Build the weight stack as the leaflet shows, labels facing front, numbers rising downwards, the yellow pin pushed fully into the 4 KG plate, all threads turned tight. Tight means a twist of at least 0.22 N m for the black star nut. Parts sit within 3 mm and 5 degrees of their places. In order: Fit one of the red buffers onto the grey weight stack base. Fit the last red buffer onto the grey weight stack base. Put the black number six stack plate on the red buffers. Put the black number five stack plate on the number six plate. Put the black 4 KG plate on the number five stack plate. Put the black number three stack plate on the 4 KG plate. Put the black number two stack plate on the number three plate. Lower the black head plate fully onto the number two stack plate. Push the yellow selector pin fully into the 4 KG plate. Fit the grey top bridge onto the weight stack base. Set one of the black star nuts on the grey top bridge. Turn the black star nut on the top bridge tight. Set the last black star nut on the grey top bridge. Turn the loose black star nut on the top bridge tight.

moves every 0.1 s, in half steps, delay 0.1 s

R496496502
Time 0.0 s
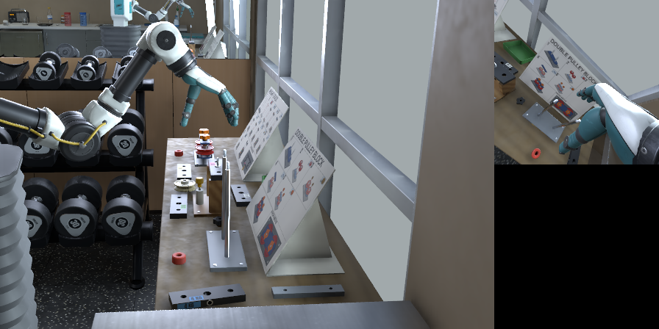C517 R479577592500600500596500527096t515488623i521606624m504606625r487607622l472604602e402585580

Rm500498500
Ri498500500m500481499r500489501l500498501
Ri496500500m500456485r500458494l502476507
Ri495500500m502445462r502437467l506446496
Rm502459456r503450448l507439468
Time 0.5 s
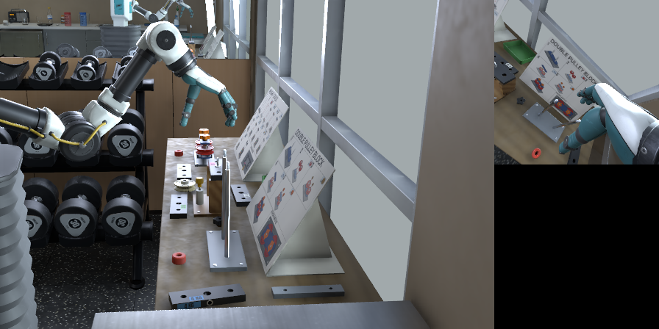C517 R479577592500600500596500527092t515488623i519605624m504584623r487590622l472597606e402585580

Ri498500500m502483469r502477457l505462455
Rl501489465
Rm500499494l500500486
Rt500501500i500499500m500500496r500501495l500501494
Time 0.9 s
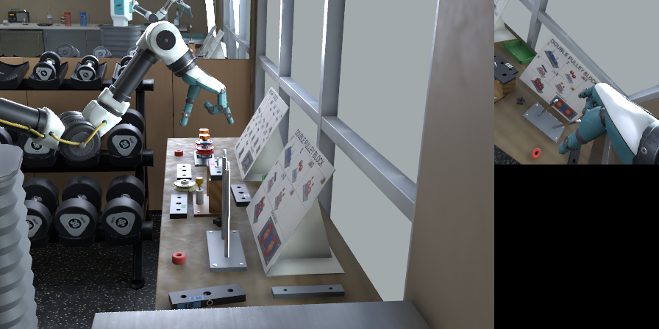C517 R479577593500600500596500527072t515488623i516605624m506544579r490539571l479538566e402585580

R498492486500504500500t500512501i500489501
R497482464502512498500t500514501i500488501
R495484434504522496500t500515501i500485501
R492500412506532494500i500497500
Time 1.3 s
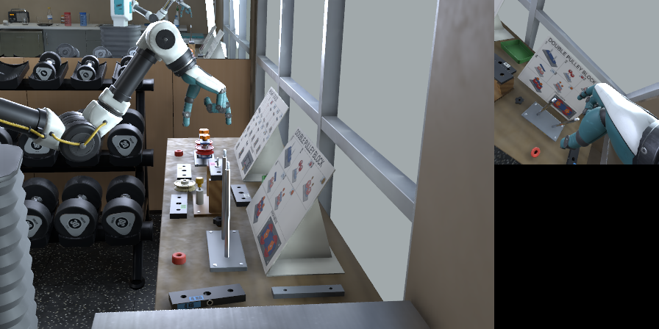C517 R479576590500600500597500524057t515498624i516595625m506544575r490540566l478539560e403585579

R490522398508538494500t500510501i500489501m500500498r500500499l501500499
R486536398508540492500t500505500i500495500m500500499r500500499
R482546404508538490500t500509499i500490500m500500499
R480554410508538488500t501521497i501480498m500500497r500500497l500500498
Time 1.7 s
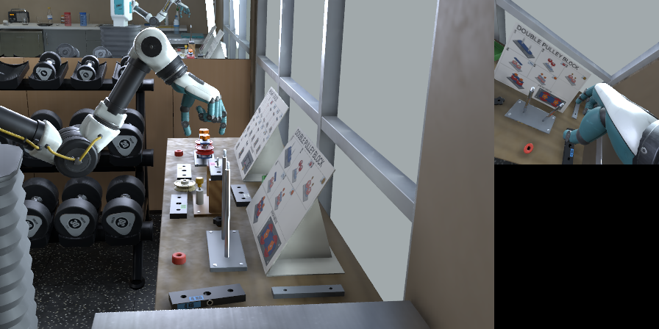C517 R478579572505600505600495501040t515509625i516584626m506544573r490540566l479539559e403594569

R476560414508538488500t500504500i500495500m500499500r501500500l500501500
R470562415506538486500t499492500i499508500m500500502r500500501l500500501
R466564415504538486500m500500502
R462566417504540484500t500492500m500500501
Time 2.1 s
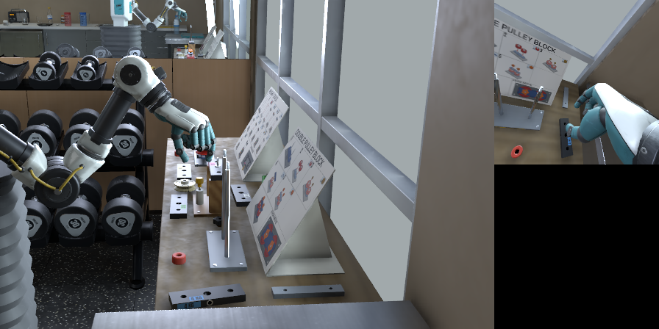C517 R474591554515599509596488476028t515517624i516577626m506543573r491540565l479539559e395608558

R458566419502538484500i500502500
R454566421500538482500
R450564421498538480500
R446562421498536480500
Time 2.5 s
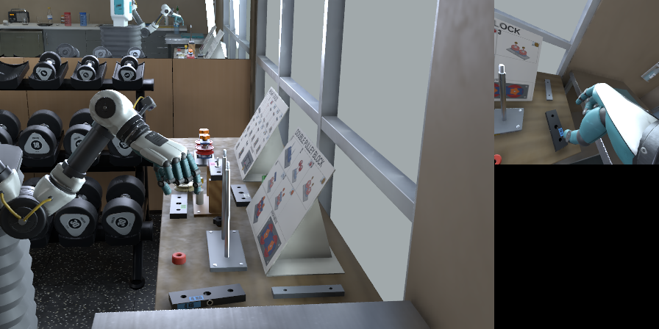C517 R467604538527596505585479452040t515509624i515585626m506543574r490540566l479539560e379621545

R443560423496534478500
R440560421494534478500
R437558425490532476500
R437554427486528476500
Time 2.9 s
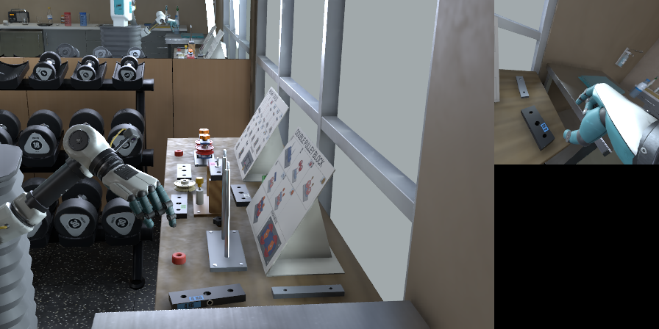C517 R458616522541591496568467434040t515509624i515585626m506543574r490540566l479539560e358629531

R441552437484522476500
R445550445484516476500
R453540459486508478500
R461534471488502484500
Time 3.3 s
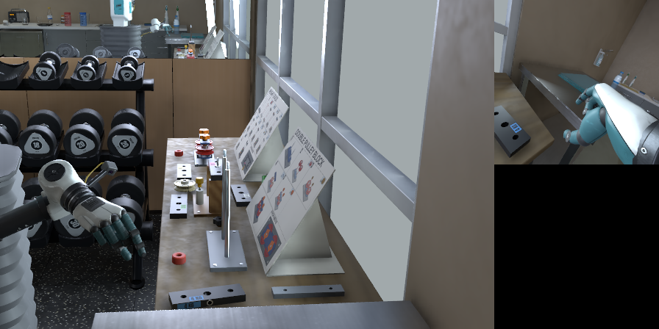C517 R447626509553582481550451429040t515509624i515584626m506543574r490540566l479539560e336628517

R474520485492500490500
R488510496
R500500502498500498500
hold
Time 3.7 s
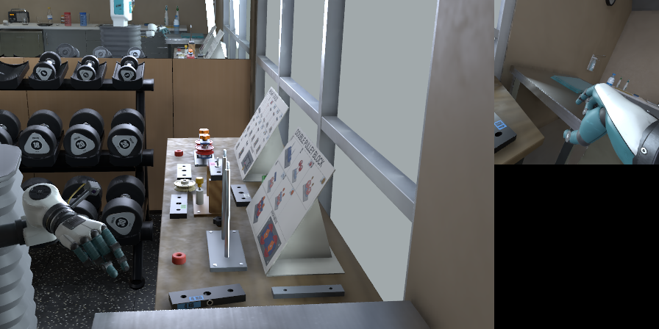C517 R441631504560576476545443431040t515509624i515584626m506543574r490540566l479539560e326624510

hold
hold
hold
R500496502
hold
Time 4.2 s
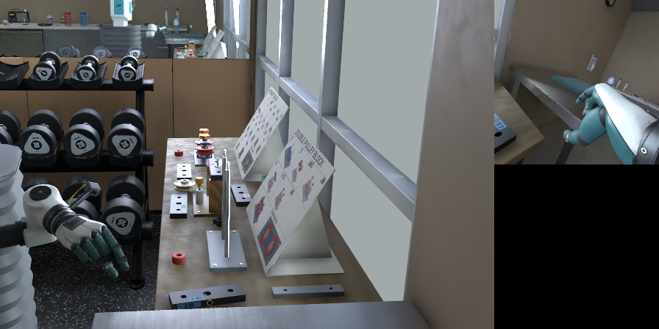C517 R441631504560576475545442432040t515509624i515584626m506543574r490540566l479539560e326624510

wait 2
R500494504
R502484504e502488498
R502468504e502470498
R502450502e502454496
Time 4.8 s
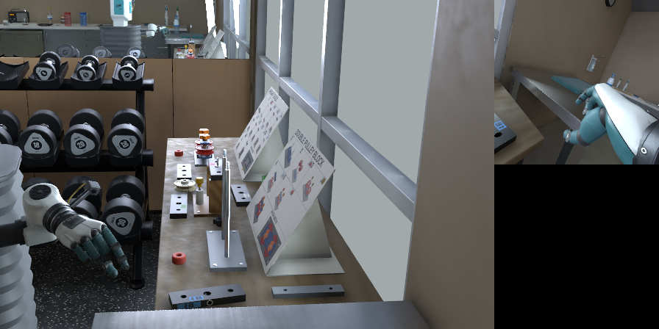C517 R441630504560576475545442432040t515509624i515584626m506543574r490540566l479539560e326624510

R500444502e500448496
R500446502e500450496
R500456502e498452498
R500474502e498464498
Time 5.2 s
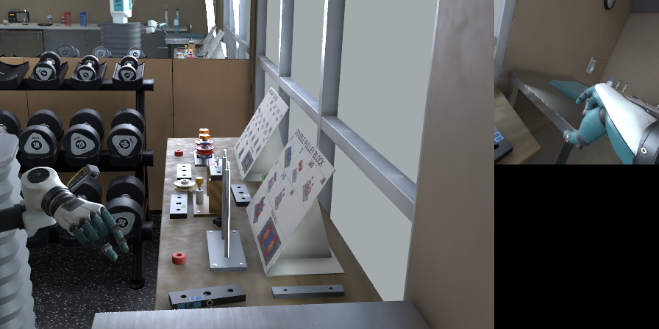C517 R441620504560576475545442432040t515509624i515584626m506543574r490540566l479539560e326615510

hold
hold
hold
hold
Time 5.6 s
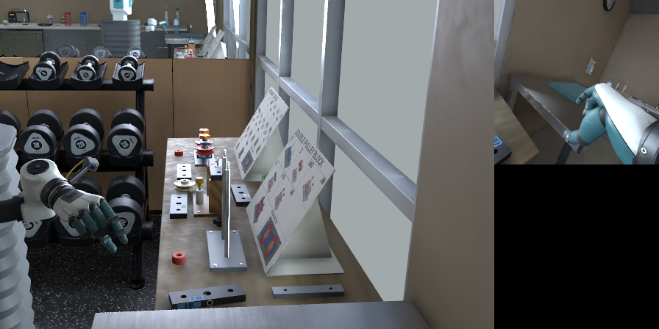C517 R441617504560576475545442432040t515509624i515584626m506543574r490540566l479539560e326611510

hold
R502496504 B501501501
B503507510
B508518526
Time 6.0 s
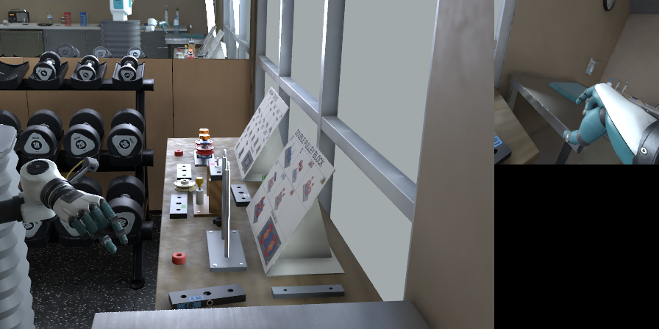C517 R441617504560576475545442432040t515509624i515584626m506543574r490540566l479539560e326611511

B514530544
B518540558
B521546567
B521548570
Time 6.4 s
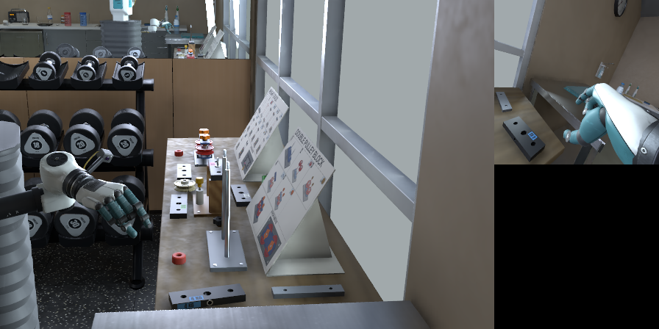C517 R450617529562576482552443437040t515509624i515584626m506543574r490540566l479539560e335612524

B521548570
B519543562
B515534550
B510523534
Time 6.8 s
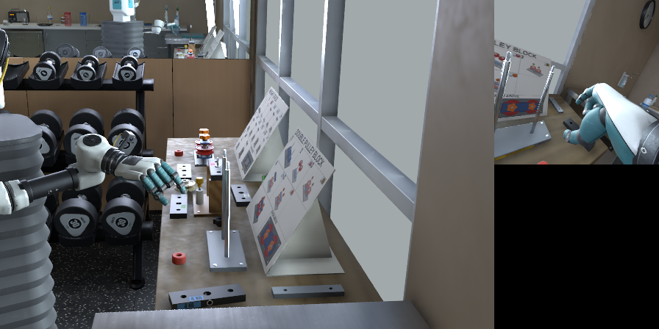C517 R460617575564576494563442448040t515509624i515584626m506543574r490540566l479539560e348611546

B505511516
R498498492
hold
hold
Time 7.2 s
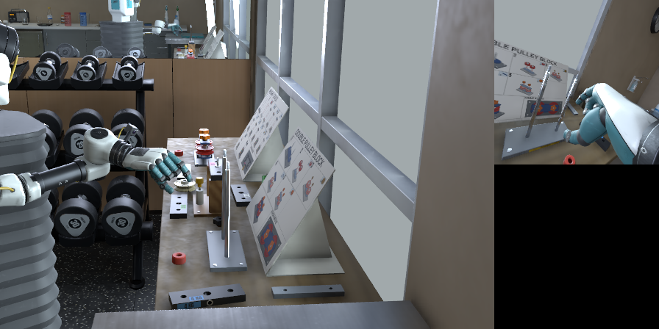C517 R461617590565576498566442452040t515509624i515584626m506543574r490540566l479539560e352611554

hold
hold
hold
hold
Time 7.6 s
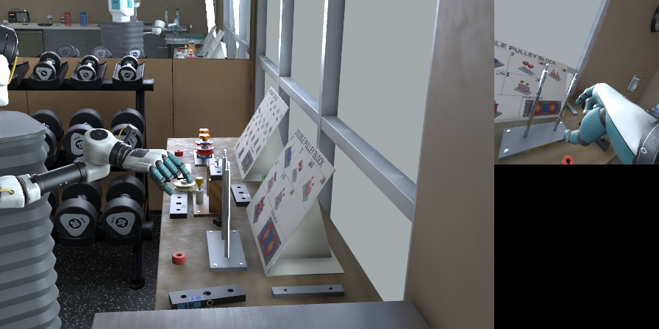C517 R461617589565576498566442452040t515509624i515584626m506543574r490540566l479539560e351611554

hold
hold
hold
R498508494508506500500
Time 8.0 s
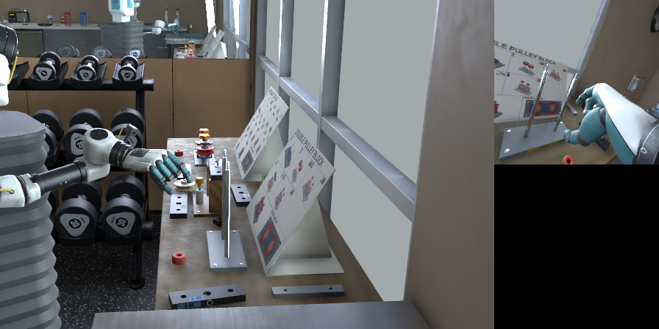C517 R461617589565576498566442452040t515509624i515584626m506543574r490540566l479539560e351611554

R494520486516512502500
R491536474524520502500
R489544468530524503500
R487552464534526503500
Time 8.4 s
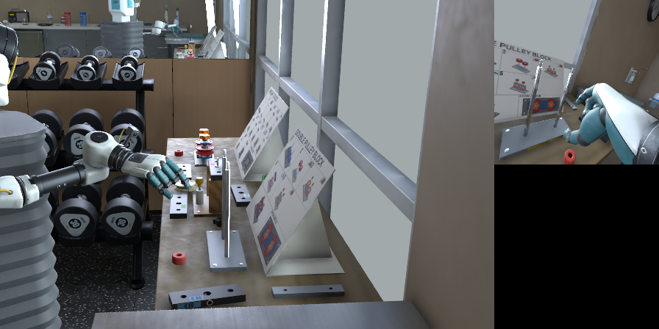C517 R460621586564577501563448443040t515509624i515585626m506543574r490540566l479539560e351610552

R485552466536524505500
R483552468536524505500
R485550472536524505500
R485548474534526505500
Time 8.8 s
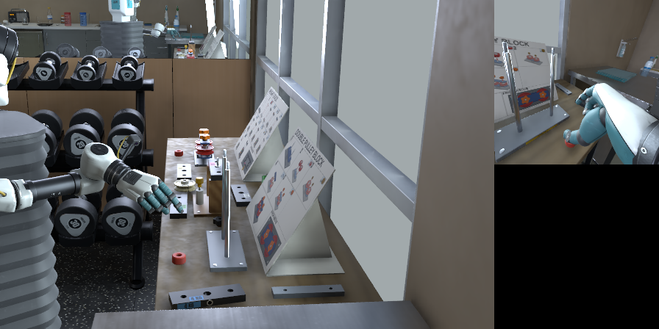C517 R457631579563577509553465423040t515509624i515584626m506543574r490540566l479539560e349608548

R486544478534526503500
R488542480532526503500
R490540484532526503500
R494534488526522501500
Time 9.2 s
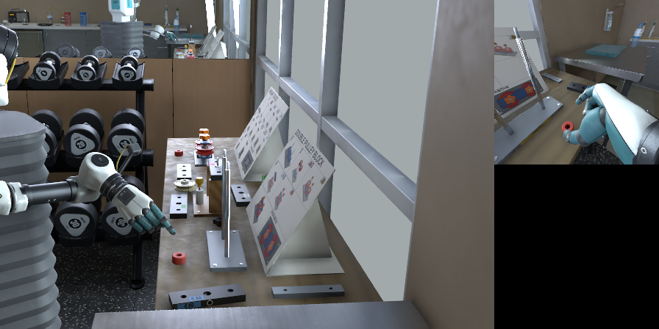C517 R455641574564575516539486409040t515509624i515584626m506543574r490540566l479539560e348607545

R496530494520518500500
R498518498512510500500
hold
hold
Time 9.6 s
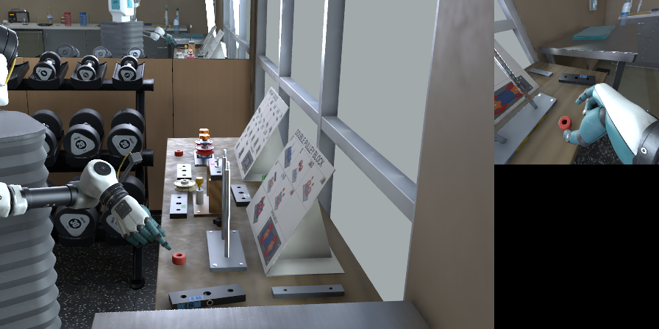C517 R454647573566573519528500404040t515509624i515584626m506543574r490540566l479539560e348607546

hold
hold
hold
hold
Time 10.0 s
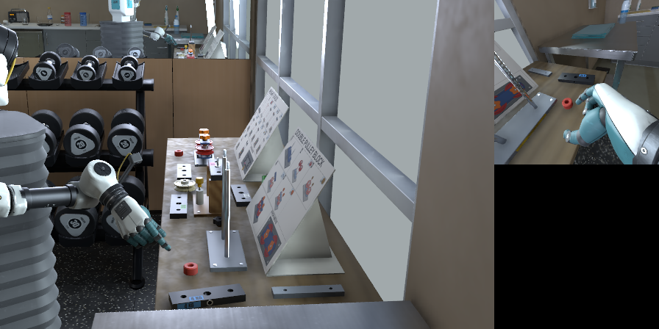C517 R454647572566573519528500404040t515509624i515584626m506543574r490540566l479539560e348607545

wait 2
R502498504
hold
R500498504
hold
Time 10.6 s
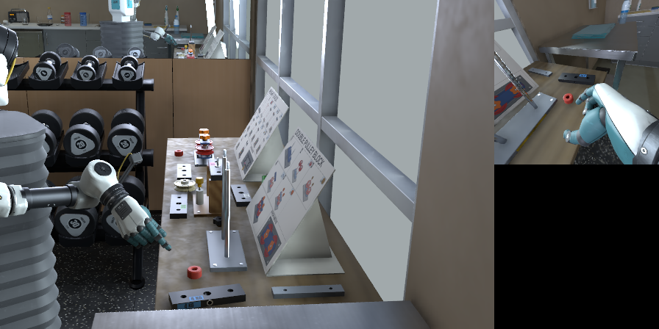C517 R454647573566573519528500404040t515509624i515584626m506543574r490540566l479539560e349607546

hold
R506486494500508500500
R516474484500516498500
R529470473502524498500
R535478465502530498500
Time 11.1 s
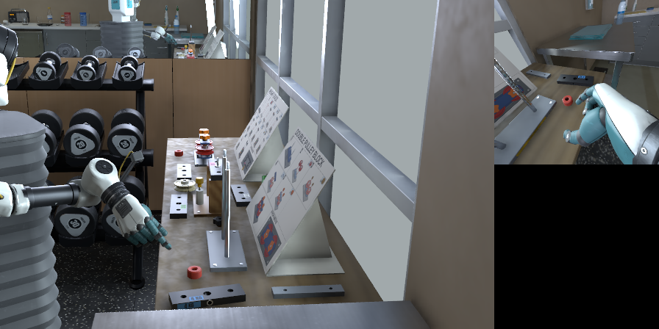C517 R455645571567573516523500403040t515509624i515584626m506543574r490540566l479539560e351607545

R539492457500534500500
R539506457498536500500
R529520463498530502500
R519524474498522502500
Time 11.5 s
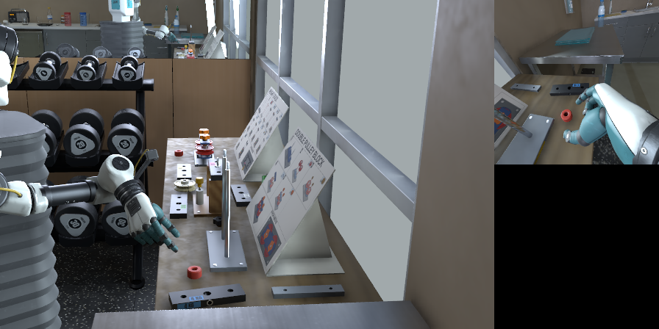C517 R462643562569572502502501400040t515509624i515584626m506543574r490540566l479539560e361607545

R508516486
hold
hold
hold
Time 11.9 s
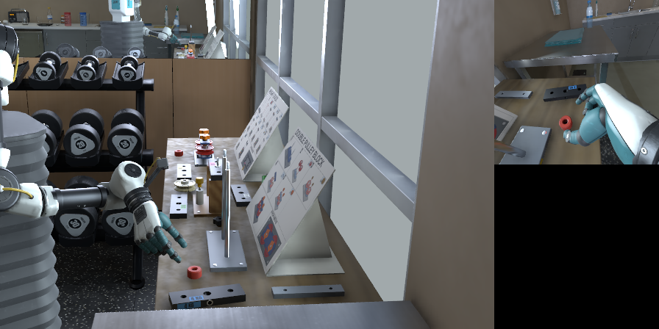C517 R465647558568573495493500400040t515509624i515584626m506543574r490540566l479539560e365608548

R500498502
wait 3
R510518500
R522538500
R530550499500500502500
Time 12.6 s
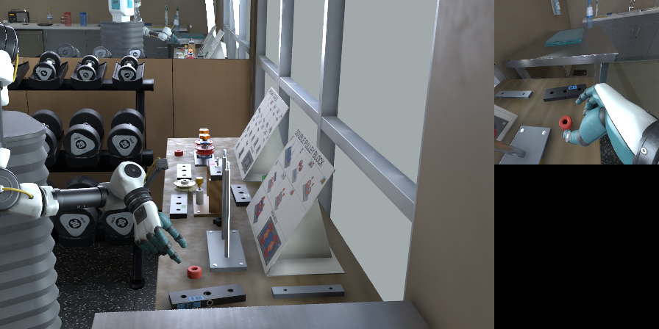C517 R465648558568573495493500400040t515509624i515584626m506543574r490540566l479539560e365608548

R530548501
R526540499
R522530500
R512516500
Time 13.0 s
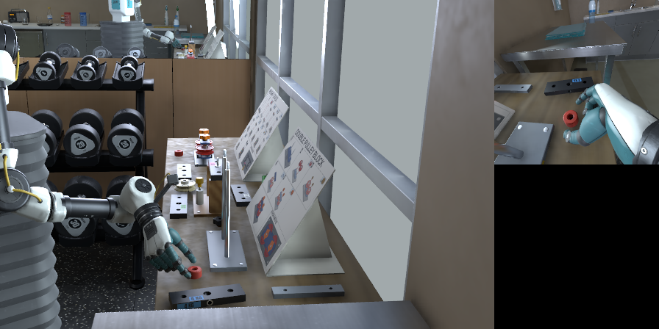C517 R471658558568573495493500400040t515509624i515584626m506543574r490540566l479539560e369610553

R504504502
hold
Rt500506500i500496500
hold
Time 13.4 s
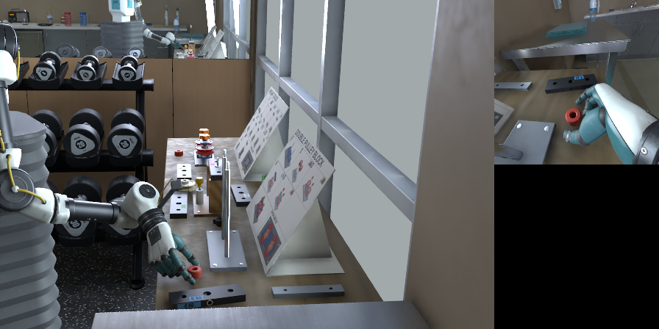C517 R473660557568573495493500400040t515509624i515584626m506543574r490540566l479539560e370610555

Ri500496500
Rt500504500i500495500
Rt500503500i500495500
Rt500503500i500495500
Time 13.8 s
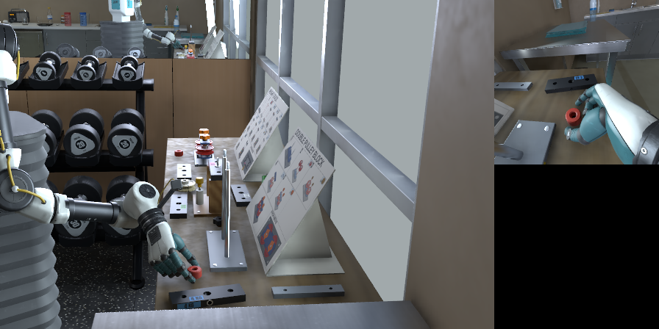C517 R473660558568573495493500400031t515515624i515579626m506543574r490540566l479539560e370610555

Rt500503500i500495500
Rt500504500i500494500
Rt500504500i500494500
Rt500504500i500494500
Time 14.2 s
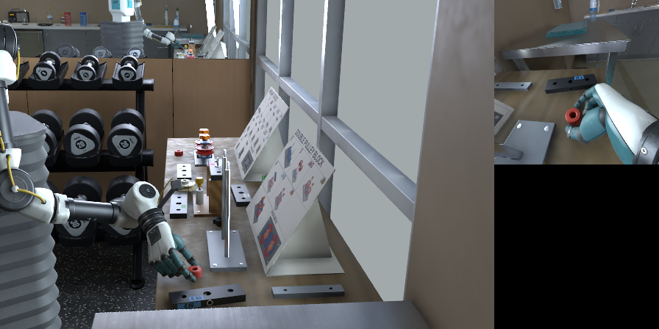C517 R472660558568573495493500400024t515519624i515573626m506543574r490540566l479539560e370610555

Rt500504500i500494500
Rt500504500i500494500
Rt500501500i500498499
Rt500506499i501492498m500500499r500500499l500500499
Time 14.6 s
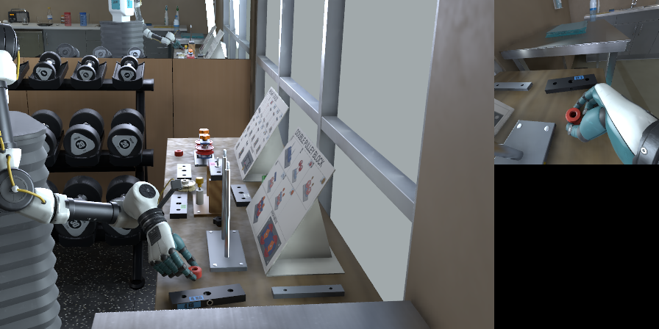C517 R472660557568573495493500400018t515522624i515568626m506543574r490540566l479539560e370610555

Rt501513497i502486496m500500497r500500497l500500497
Rt501518496i502483495l501500497
Rm500500497r500500497
Rt501518496i502483495m500500497r500500497l501501498
